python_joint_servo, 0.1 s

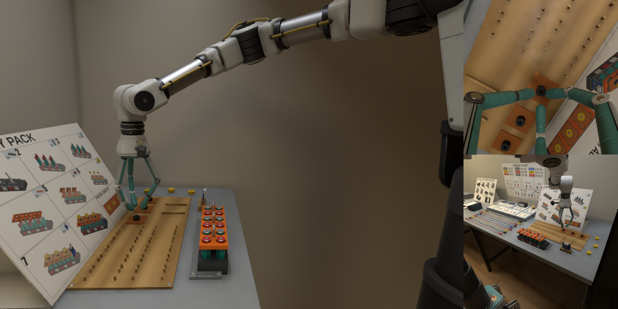R joints 85 47 -115 80 91 -61 33, 614 -379 51, -1 0 -100, 100 1 -1, 19, tips 0 -17 198, 13 8 198, -14 8 198. Torso joints 520. Base. Camera 405 304 351, -8 -98 -21, -100 7 5
arm.servo_j([1.477, 0.821, -2.011, 1.401, 1.593, -1.068, 0.583])
arm.gripper.move(0.019)
arm.move_thumb(0.000, -0.017, 0.198)
arm.move_index(0.013, 0.008, 0.198)
arm.move_middle(-0.014, 0.008, 0.198)
torso.move(0.520)
base.move(0.000, 0.000, 0.000)

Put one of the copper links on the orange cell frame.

arm.servo_j([1.460, 0.813, -2.011, 1.385, 1.582, -1.050, 0.584])
arm.gripper.move(0.026)
arm.move_thumb(0.000, -0.020, 0.199)
arm.move_index(0.017, 0.010, 0.199)
arm.move_middle(-0.017, 0.010, 0.199)
